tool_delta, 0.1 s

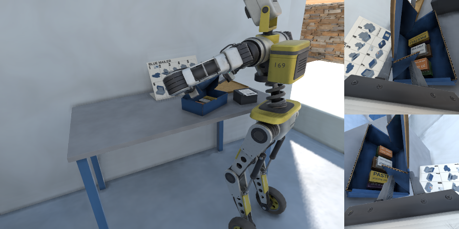R 259 428 1395, -87 44 -22, -49 -77 41, 37. L 104 428 1248, 27 43 86, 38 77 -51, 41. Base. Camera 575, -3 42 91, 100 8 0

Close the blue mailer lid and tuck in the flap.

R506508508500500500488 L507491509500500500489 B500500500
